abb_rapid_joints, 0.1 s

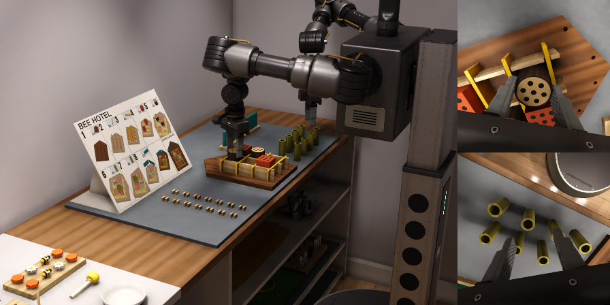R joints 107 32 -118 139 -67 -5 155, 367 -227 884, 0 0 -100, -61 79 0, 52. L joints 98 10 -115 96 -65 5 55, 510 92 842, 0 0 -100, 87 -50 0, 48. Torso joints 698. Base. Camera -487 1998 1681, 44 -82 -36, -88 -47 0
T_ROB_R: MoveAbsJ [106.5,32.0,-118.5,138.9,-66.9,-4.9,154.7], vmax, fine, tool0;
T_ROB_R: g_MoveTo 52.4;
T_ROB_L: MoveAbsJ [97.9,10.1,-115.4,95.9,-65.1,5.3,55.3], vmax, fine, tool0;
T_ROB_L: g_MoveTo 47.5;
Set_torso [697.6];
Set_base [0.0,0.0,0.0];

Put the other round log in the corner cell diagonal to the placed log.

T_ROB_L: MoveAbsJ [97.2,10.0,-115.7,95.6,-64.8,4.7,55.1], vmax, fine, tool0;
T_ROB_L: g_MoveTo 39.3;
